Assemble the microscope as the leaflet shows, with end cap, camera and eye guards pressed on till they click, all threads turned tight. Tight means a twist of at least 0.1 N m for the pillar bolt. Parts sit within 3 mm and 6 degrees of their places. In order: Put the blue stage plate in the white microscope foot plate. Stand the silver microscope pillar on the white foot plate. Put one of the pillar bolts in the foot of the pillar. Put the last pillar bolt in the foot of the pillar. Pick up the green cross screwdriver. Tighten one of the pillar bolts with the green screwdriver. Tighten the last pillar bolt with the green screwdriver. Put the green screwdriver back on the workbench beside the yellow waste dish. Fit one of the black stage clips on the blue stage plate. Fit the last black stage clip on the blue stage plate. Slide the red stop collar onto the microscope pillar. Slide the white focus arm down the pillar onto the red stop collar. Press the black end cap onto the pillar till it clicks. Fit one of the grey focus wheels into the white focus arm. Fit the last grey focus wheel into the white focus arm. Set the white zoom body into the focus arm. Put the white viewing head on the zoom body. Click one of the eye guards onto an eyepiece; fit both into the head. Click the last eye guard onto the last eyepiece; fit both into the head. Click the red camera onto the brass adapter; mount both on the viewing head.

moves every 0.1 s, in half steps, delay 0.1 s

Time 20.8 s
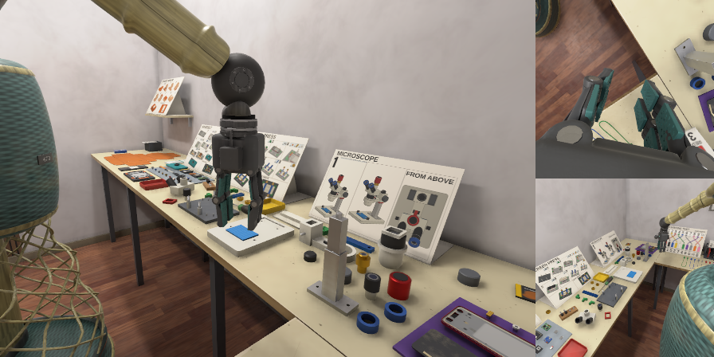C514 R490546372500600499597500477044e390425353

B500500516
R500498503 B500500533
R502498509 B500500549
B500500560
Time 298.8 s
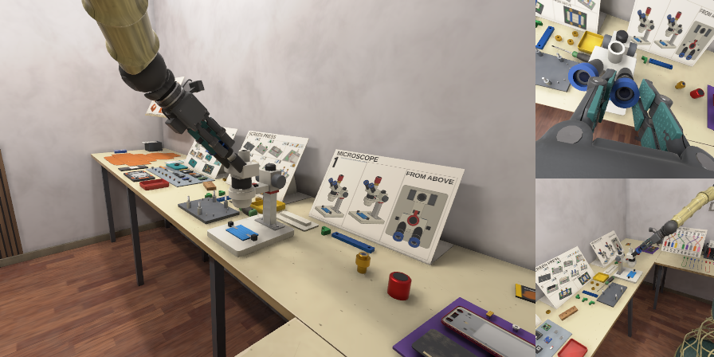C514 R472521426554569548566500425036e456431290

R505508506
R511516512
R514516512
R509512508
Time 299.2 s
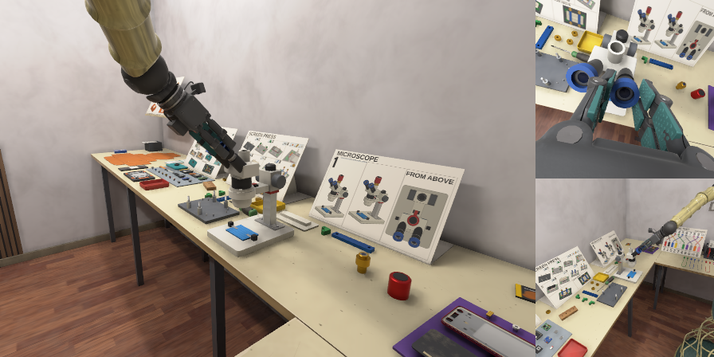C514 R473523427554569548566500425036e457432292

R502506503
hold
hold
R500500500498500501513
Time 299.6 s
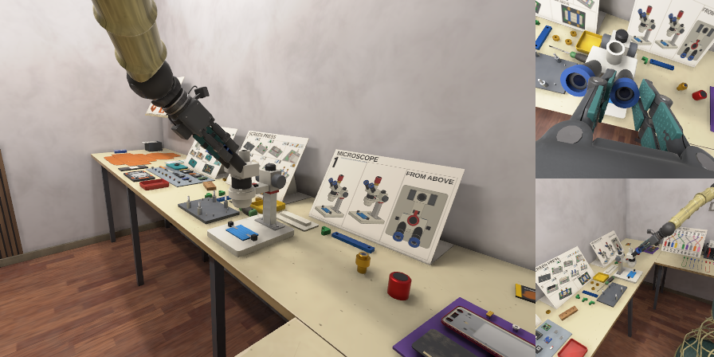C514 R474525428554569548566500425036e458432293

hold
R498498501e503504498
hold
hold
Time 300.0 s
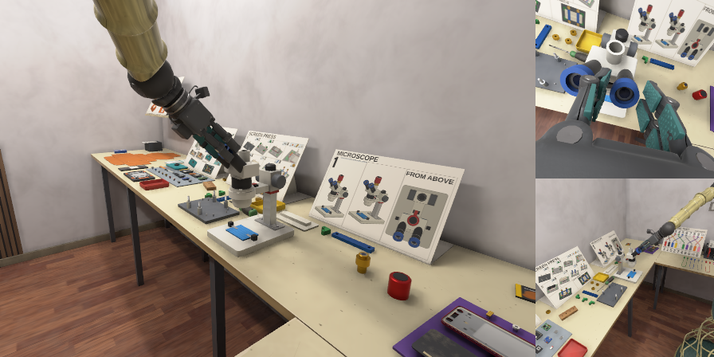C514 R474524428554570547566500425049e458432293

hold
hold
R490488490
R485476479
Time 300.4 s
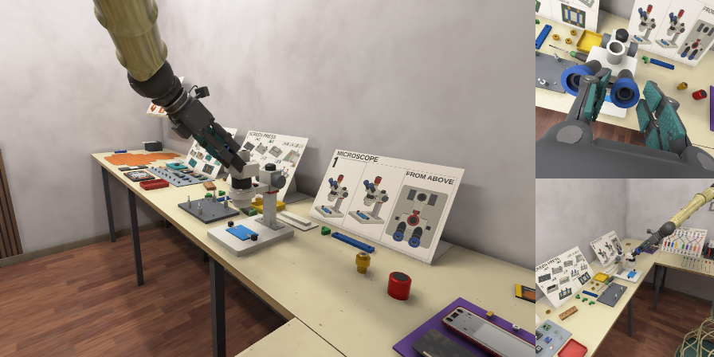C514 R474524428554570547566500425049e458433293

R496476468
R519484456500500500509
R551496438498502504500e499542414
R574504425499504508500e500558403
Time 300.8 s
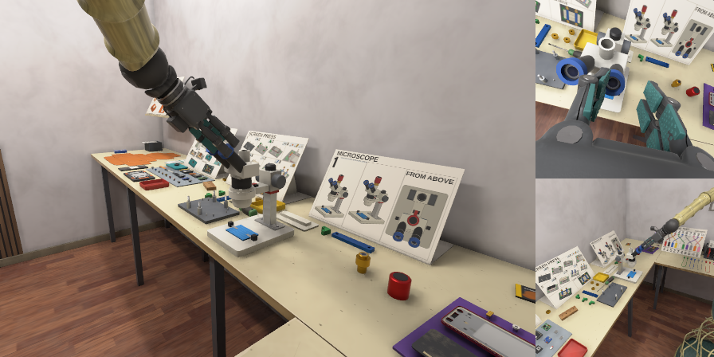C514 R475520420554570547566500425057e455433284

R589518429496508515500e503558420
R597534446494510519500e510548453
R601550462491512522500e516536485
R603560471489514523500e523526511
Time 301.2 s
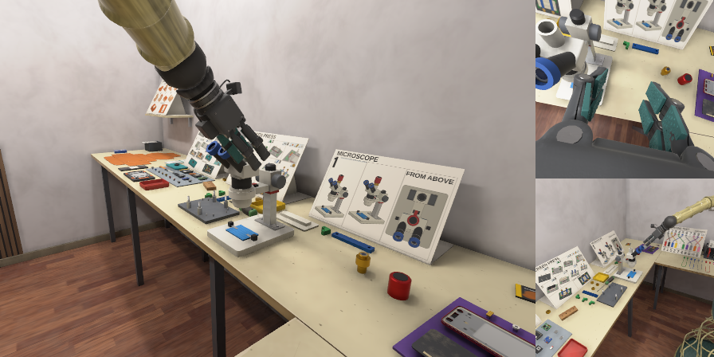C514 R495525406547577543561506421058e456446267

R603564474491516524500e525520527
R601564475489518526500e528520534
R598562475487520527500e531520542
R599562476487520527500e534520549
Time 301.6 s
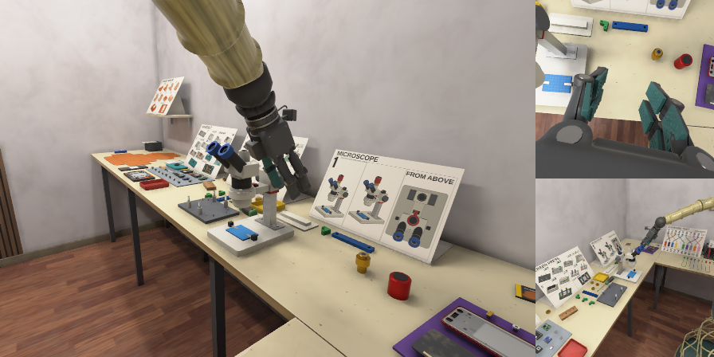C514 R517540399535588531550511414058e461451271

R601562478488520524500e536522558
R599564476487520522500e536526565
R599564476487520522500e538530571
R602562477487520522500e538536579
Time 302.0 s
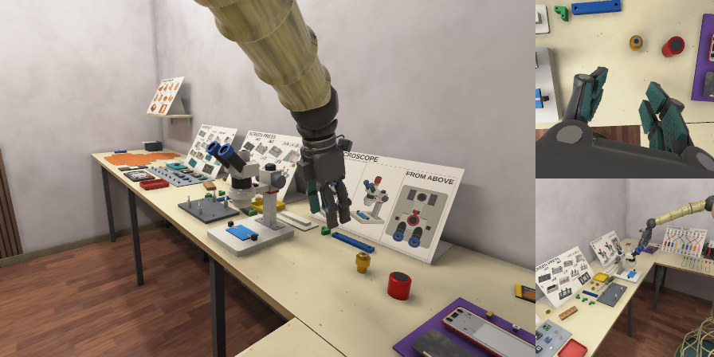C514 R539553394521596519534511407058e469456283

R602562477485518521500e537540584
R601562478485516516500e538550589
R599560479486516515500e535558588
R593560478487516512500e532564591
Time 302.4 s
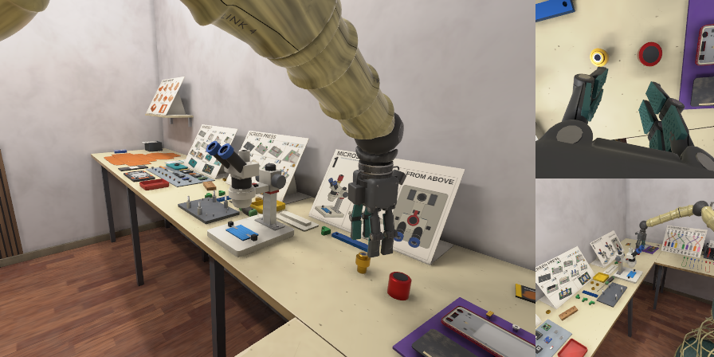C514 R561567389506600506520505402058e478466300

R571552485490510507500
R544540492494506505500
R519520496
R507506500
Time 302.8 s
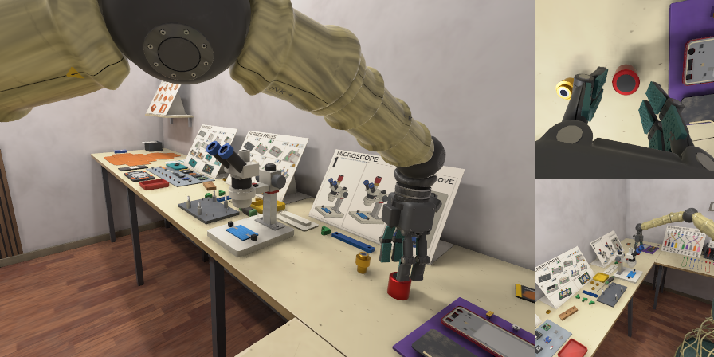C514 R574578385499600500513500401058e484478316

R501498502
R498498501
hold
R499498498
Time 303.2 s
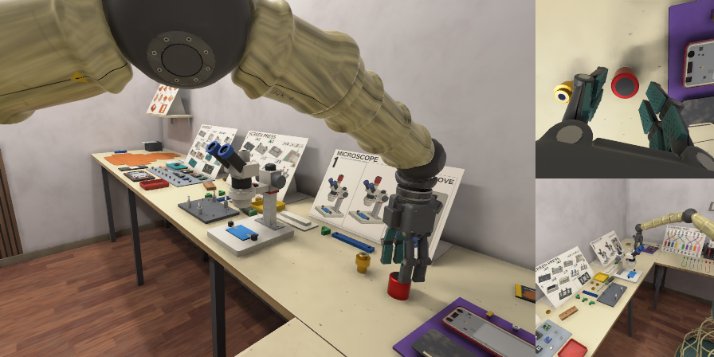C514 R575578386500600500513500401058e484479318

hold
hold
R498522501499502498500
R500544500
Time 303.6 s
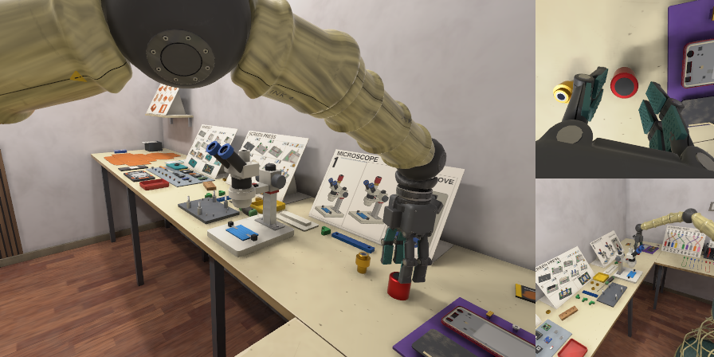C514 R575578385500600500513500401058e484479317

R500550500
R500538500
R497518500
hold
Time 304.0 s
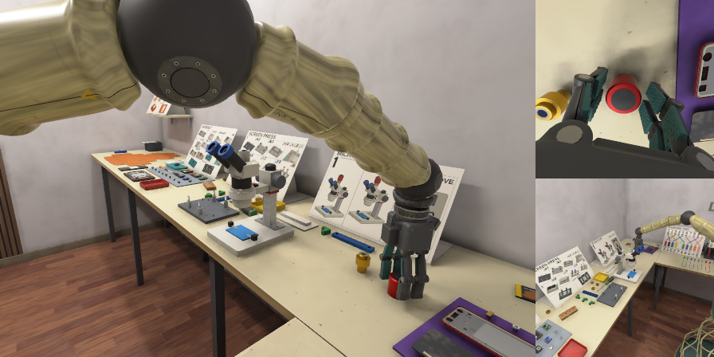C514 R575588385500600500512499401058e485483320

hold
hold
R498500501500500500472
hold
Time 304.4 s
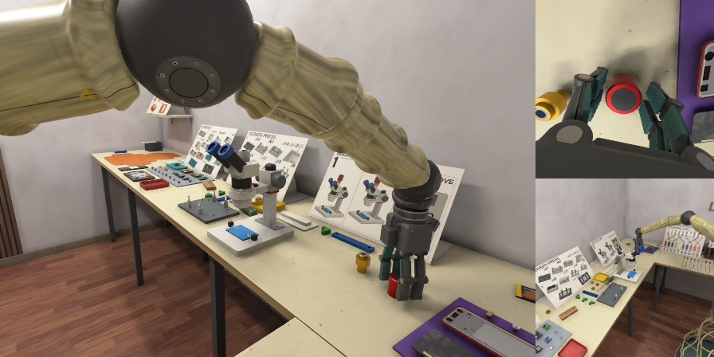C514 R575588385500600500512500401058e485483319

hold
hold
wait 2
R500478500
R498458501
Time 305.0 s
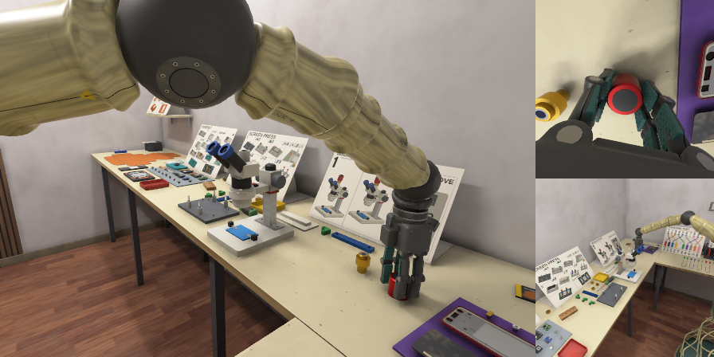C514 R575588385500600500512500401042e485483319

R490444513500502500500
R480442527e493470500
R466438548498504501500e490466507
R452436563500506500500
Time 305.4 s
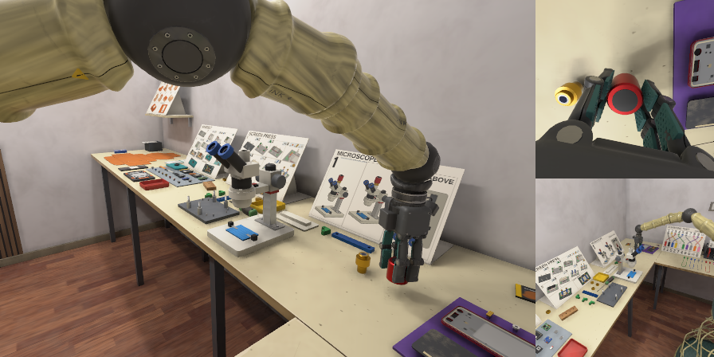C514 R573578388501600500511500401042e484478319

R440446570500506500500
R436462565500504500500
R449482548
R467500532501502502500
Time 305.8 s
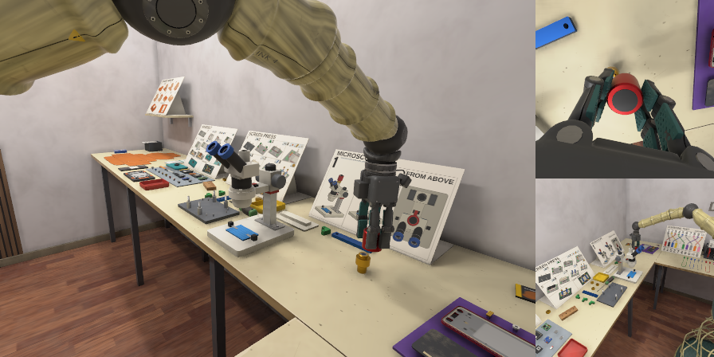C514 R562568401501600500507499400042e481468322

R482516516
R492526506
R498518504
R500506503
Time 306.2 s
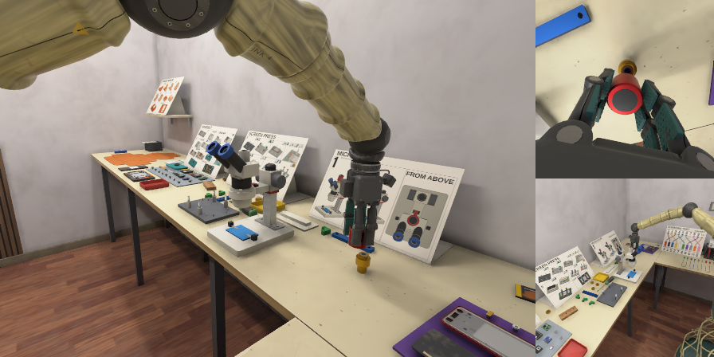C514 R557571406500600500506500400042e481468324

hold
R499498498
hold
hold
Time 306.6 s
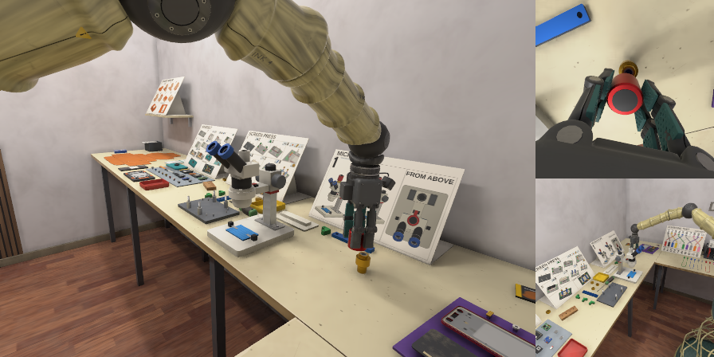C514 R557572406500600500506500400042e481468324

R510504500
R520510500499500498500
R520514503
R515510504
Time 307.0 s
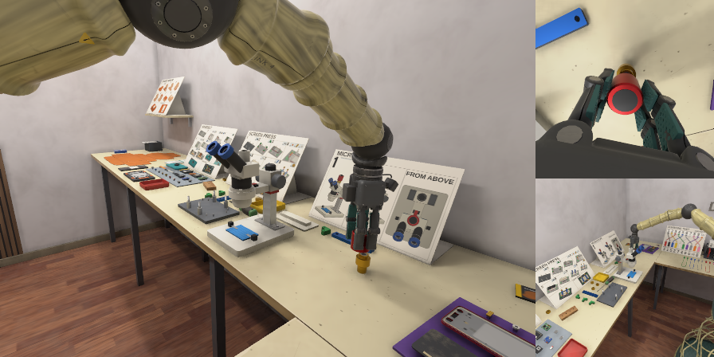C514 R559573406500600500506500400042e481470326

R506504501
R500504500
R498510501
R498514501
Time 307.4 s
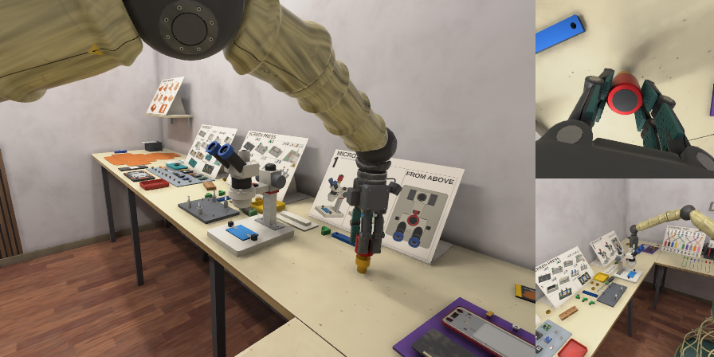C514 R561575406501600500506500400042e482472327

R498516501
R499516498
R500518500
R500522500e504516499
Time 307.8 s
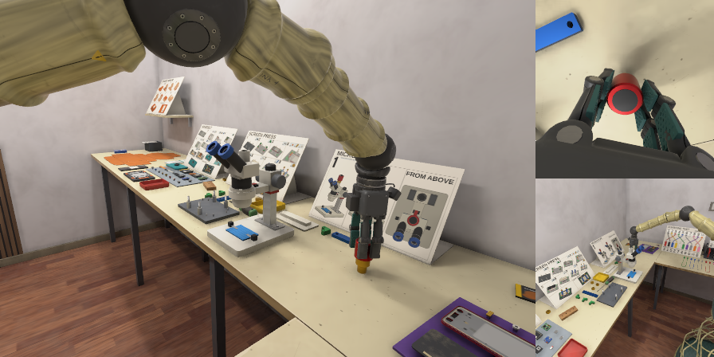C514 R561578406501600500506500400042e482473328

R499524498
R499524498
hold
hold
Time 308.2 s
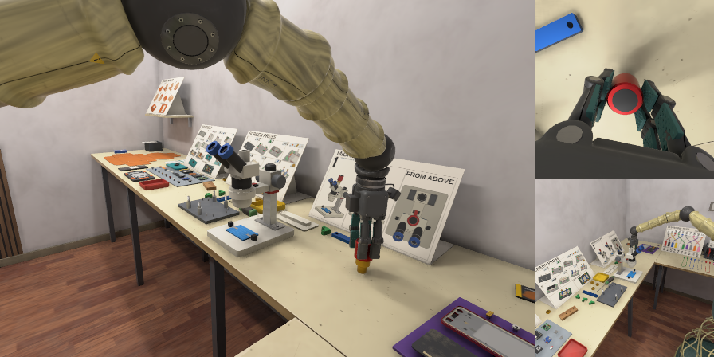C514 R561578406502600500506500400042e483474328

R497490500
R493458500
R478428511
R455410523
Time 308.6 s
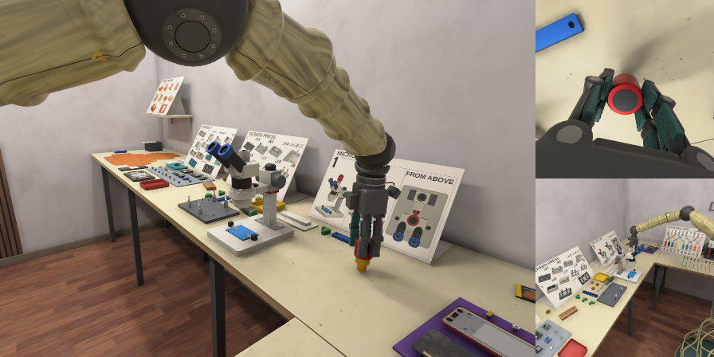C514 R561576406501600500506500400042e482472327

R436408535e480444487
R427408539500496500500e478440487
R423410537e474438489
R419408538498496501500e472440493
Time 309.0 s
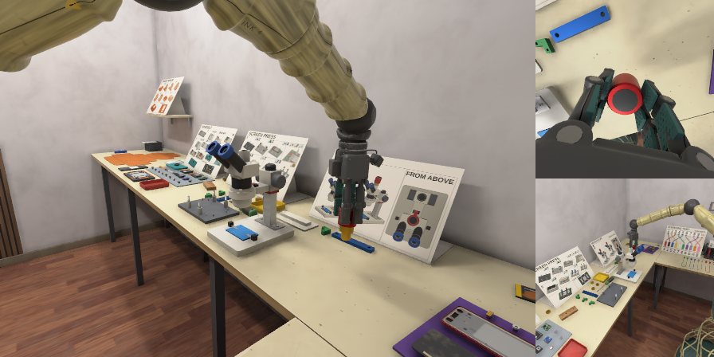C514 R549557413502600500508500400042e478460324

R417406539498494501500
R418406541500494500500
R420408540501494502500
R418410541501494502500
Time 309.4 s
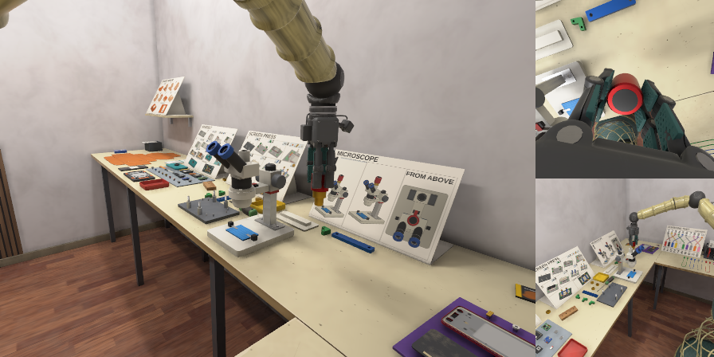C514 R533538421502600500511500401042e471446322

R417412542500496500500
R415416546500494500500e468454511
R410424549e470460517
R405434553498494501500e469460523
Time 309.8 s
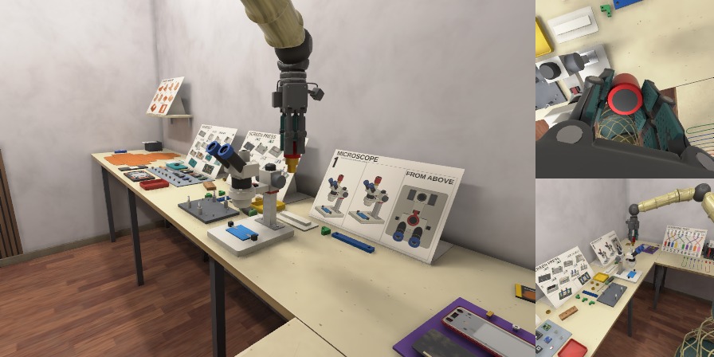C514 R515519430503600501515500401042e464435323

R402442555
R400448557500496500500
R412462550501496502500
R430478540
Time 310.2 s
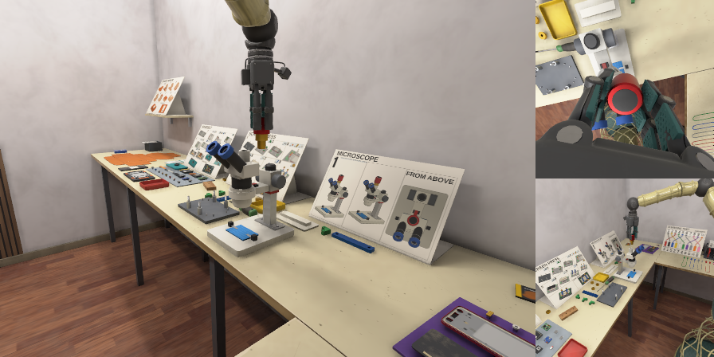C514 R495507442503600500518500402042e457426329

R462502523
R487518510
R498518501
R500508500
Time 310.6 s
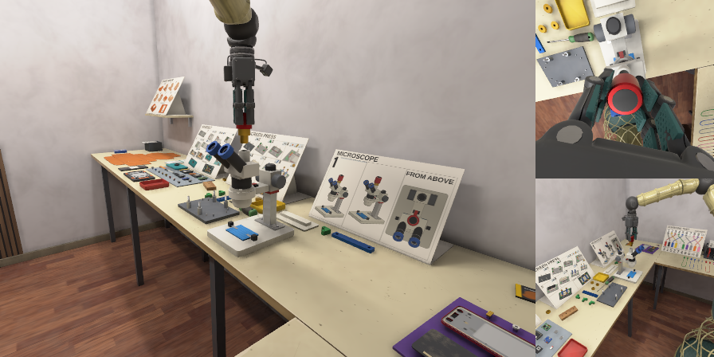C514 R485506448502600500519500402042e454424334

R498500501
hold
R500498500
hold
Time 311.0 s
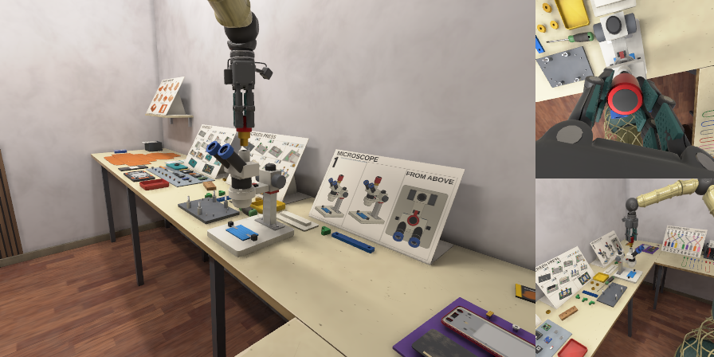C514 R485508448502600501520500402042e455424334

hold
hold
R498502501500500497500
R497506502
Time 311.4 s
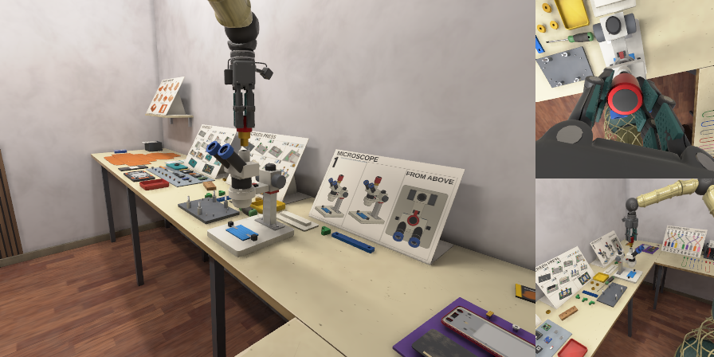C514 R486508448502600501519500402042e455424334

R497506502
R498506501
R498510501
R497514500
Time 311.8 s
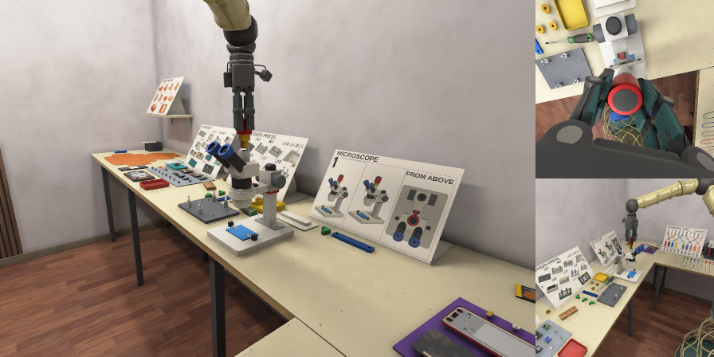C514 R485510448503600501519500402042e455424334

R497522500e510512500
R500526500
R500526500
R500518500
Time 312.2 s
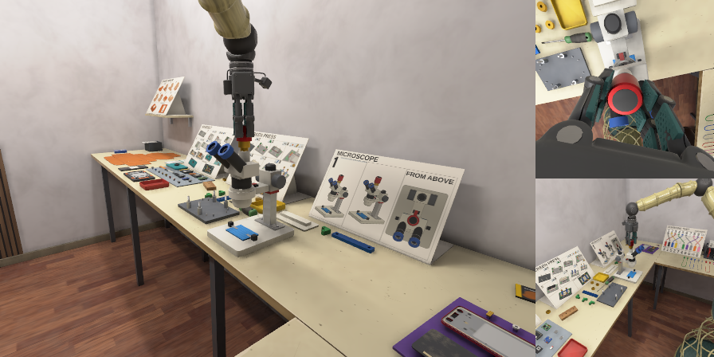C514 R485515448503600501520500402042e456426334

R498508501
hold
R500500500
hold
R500500500500500500512
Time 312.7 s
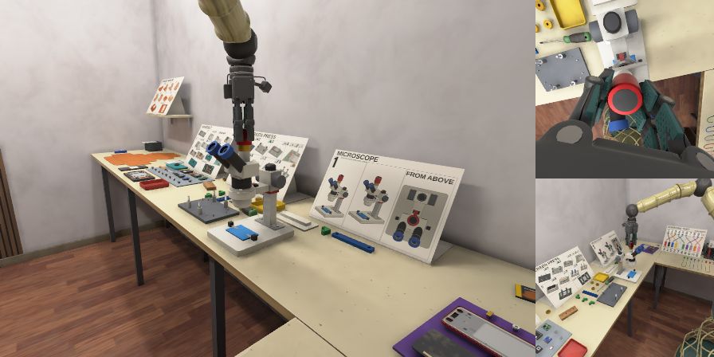C514 R485517448503600501520500402042e457427335

hold
hold
R498498501
hold
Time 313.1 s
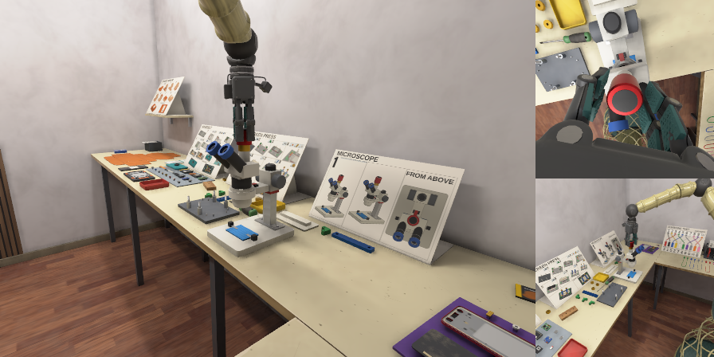C514 R485517448503600501520500402054e457427335

hold
hold
R499476498
R497450500
R496422498
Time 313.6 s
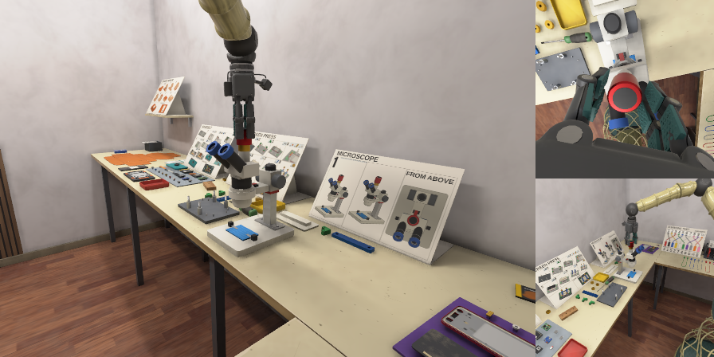C514 R485513448503600501519500402054e456426334

R494414499
R497422500
R498444501
R500468500
